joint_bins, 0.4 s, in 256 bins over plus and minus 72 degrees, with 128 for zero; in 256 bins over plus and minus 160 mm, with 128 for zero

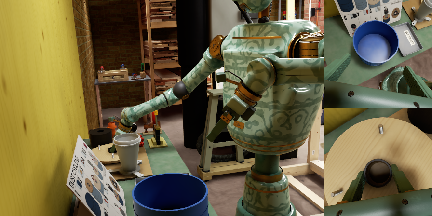R joints 22 45 -18 54 50 -52 40, 480 -601 852, 42 -28 -86, -55 -83 0, 54. L joints 85 77 -88 135 96 -60 25, 391 213 1153, 38 -47 -80, -78 -62 -1, 110. Torso joints 463. Base. Camera 880 913 1436, -40 -88 -24, -90 43 -6

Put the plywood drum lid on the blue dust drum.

125 131 130 136 129 122 133 102 128 129 128 128 128 128 127 255 128 128 128 128
